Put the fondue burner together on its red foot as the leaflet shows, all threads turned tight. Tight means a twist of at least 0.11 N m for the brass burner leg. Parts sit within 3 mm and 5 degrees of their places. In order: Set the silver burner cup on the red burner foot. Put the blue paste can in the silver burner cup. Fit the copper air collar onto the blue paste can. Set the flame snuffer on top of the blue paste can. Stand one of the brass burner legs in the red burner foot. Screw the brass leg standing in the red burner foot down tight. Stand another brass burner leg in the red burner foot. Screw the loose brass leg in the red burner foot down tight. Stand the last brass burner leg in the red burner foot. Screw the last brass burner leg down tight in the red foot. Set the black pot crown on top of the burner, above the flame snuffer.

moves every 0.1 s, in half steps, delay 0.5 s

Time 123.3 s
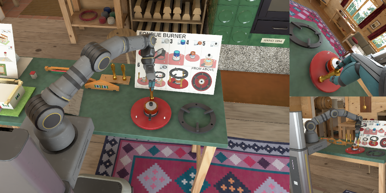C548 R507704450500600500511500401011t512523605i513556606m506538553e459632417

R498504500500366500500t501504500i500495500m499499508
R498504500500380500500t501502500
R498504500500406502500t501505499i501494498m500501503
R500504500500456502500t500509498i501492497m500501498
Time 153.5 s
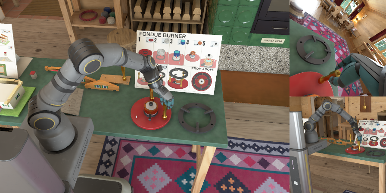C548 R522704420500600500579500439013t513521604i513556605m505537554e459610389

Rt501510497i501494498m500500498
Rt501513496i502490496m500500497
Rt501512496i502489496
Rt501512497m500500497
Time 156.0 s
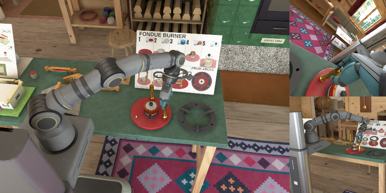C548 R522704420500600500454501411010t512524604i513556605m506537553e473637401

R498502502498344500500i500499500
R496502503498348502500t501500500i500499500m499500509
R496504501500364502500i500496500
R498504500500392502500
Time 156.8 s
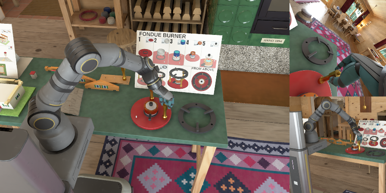C548 R522703420500600499586499449012t513521604i513555605m505536558e458610389

R504504501500640500500i501490497
R502504502500652500500t502512497m500500497
R500504502500656500500t503512497
R501502504498658500500t504513497m500500497
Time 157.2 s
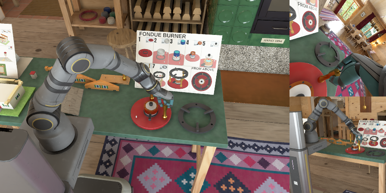C548 R521704420500600499596500472010t513523604i513554605m505537562e455605385

R501502504498658502500
R503504506498654502500m500500498
R505504505500636502500t504511497m501500498
R505504505500608502500t503508498i501492498
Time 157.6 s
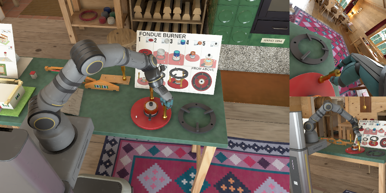C548 R522704420500600501556500417009t511523604i513552605m505537558e461613392

R505502505498550502500t500502499i500497499m500500501
R505504503498490500500t499499500i500499500
R505504503498430500500t499498500i500501500
R503502504500388500500
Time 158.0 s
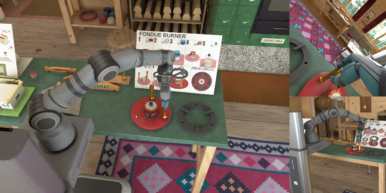C548 R522704420500600501477501403008t512524604i513554605m505537555e470628399

R502502502500364500500t500498500
R504502501500352500500t500499500
R502502502500348500500
R500502502498346500500m500500501
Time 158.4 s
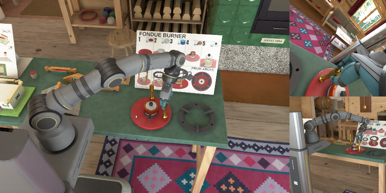C548 R522704420500600500454500411010t512523604i513555605m505537555e473638401

R498502502498346500500
R498504502498350502500m500500501
R498504500498366502500
R498506500500390502500t501500500i500498500m500500506
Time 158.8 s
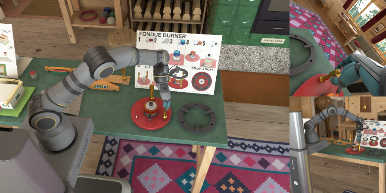C548 R522704420500600500521500402012t512522604i513556605m505537555e467624397

R498504500500424502500t501502500i500499500
R500504502502454502500t501506499i500495499m500500503
Rt501511497i501491497m500500498
R504504501500490500500t501512497i502488497
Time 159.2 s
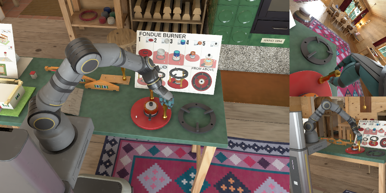C548 R522703420500600500585499447013t512521604i513556605m505537556e459610389

Rm500500497
Rm500500497
hold
Rm500500497
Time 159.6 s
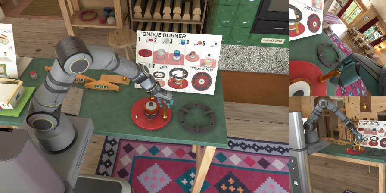C548 R521704420500600499599500486010t513523604i513554605m505536561e454605384

hold
hold
R503504504m500501498
hold
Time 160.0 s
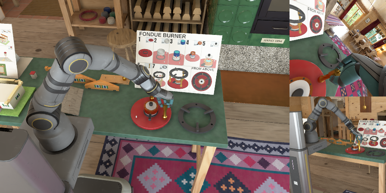C548 R521704420500600499599500489009t513524604i514553605m505536557e454605383

hold
R503504504500526500500
R503504504500554500500
R505504503502592500500
R505504503500622500500
R502504502500642500500e542550551
R502504502500652500500
